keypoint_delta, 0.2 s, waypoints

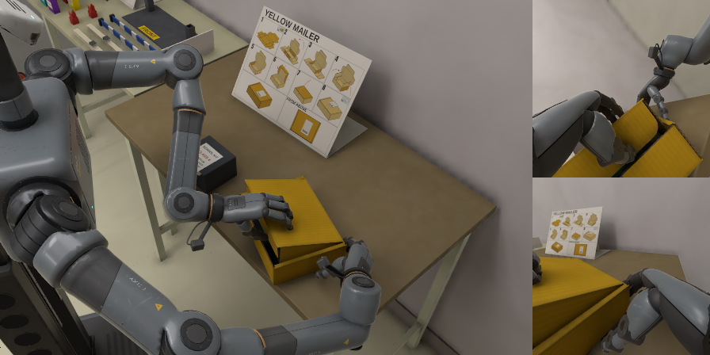R 158 974 675, -42 77 49, 68 -9 73, 83, tips 17 -3 124, 28 95 125, 6 97 125, -17 96 121. L 19 908 712, 60 80 6, -79 60 -10, 51, tips 17 -14 123, 27 -82 125, 6 -81 125, -16 -80 121. Base. Camera 1833, 0 72 69, 100 0 0

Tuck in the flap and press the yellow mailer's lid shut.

R500500500502500503496501497t500500500i500497500m500500500r500500500 L499502499512490502489508499t499496500i500504500m500501500r500500500
